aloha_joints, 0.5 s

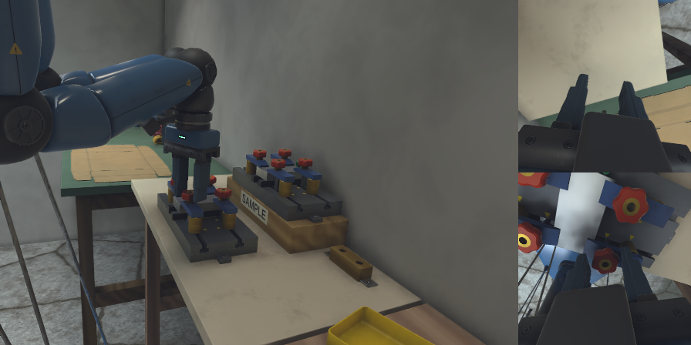R joints -32 -6 114 0 -108 2, 343 -49 811, 0 0 -100, 50 -87 -1, 40. L joints 9 -4 114 0 -110 -130, 398 266 820, 0 0 -100, -86 52 0, 40. Torso joints 671. Base. Camera 141 -702 1046, 45 85 -27, 89 -45 8
[0.155, -0.073, 1.988, -0.002, -1.914, -2.271, 0.43, -0.561, -0.107, 1.993, 0.005, -1.885, 0.041, 0.42, 0.671, 0.000, 0.000, 0.000]

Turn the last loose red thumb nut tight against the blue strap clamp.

[0.155, -0.073, 1.989, -0.002, -1.915, -2.271, 0.43, -0.567, -0.106, 1.990, -0.003, -1.884, -1.116, 0.42, 0.671, 0.000, 0.000, 0.000]
